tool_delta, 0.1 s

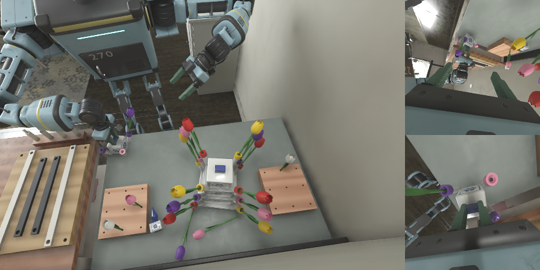R -423 748 448, 0 100 1, -10 1 -99, 25. L -114 546 554, -74 57 -35, 42 -1 -91, 90. Base. Camera 853, -3 85 53, 100 3 0

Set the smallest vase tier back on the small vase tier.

R506501466500500500475 L500500500 B500500500
